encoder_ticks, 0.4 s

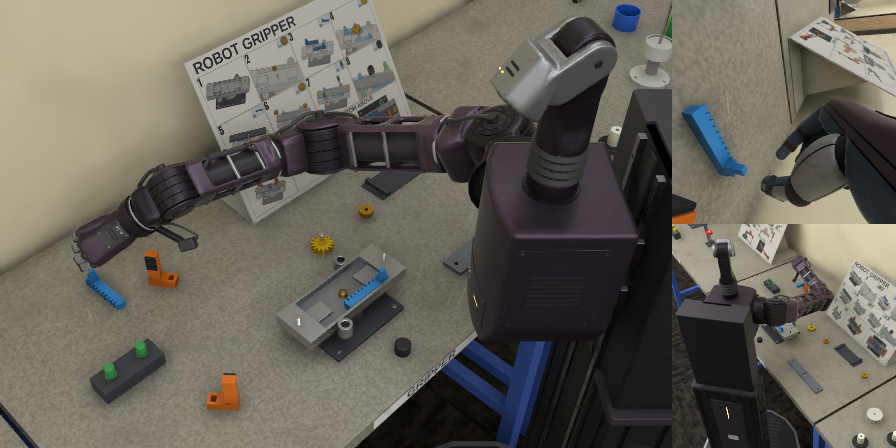R joints 64 32 -61 78 33 -54 -15, 687 -168 76, 49 -45 -75, 67 74 0, 10, tips 13 23 105, 13 55 105, 5 37 62, -8 34 55, -18 33 50. Torso joints 644. Base. Camera 314 755 1046, -1 -72 -70, -100 1 0
2772,2417,1349,2937,2427,1433,1875,10,13,23,105,13,55,105,5,37,62,-8,34,55,-18,33,50,644,0,0,2048

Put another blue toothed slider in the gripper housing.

2752,2411,1347,2917,2410,1464,1875,10,13,23,105,12,56,105,5,37,63,-8,34,55,-18,33,50,644,0,0,2048
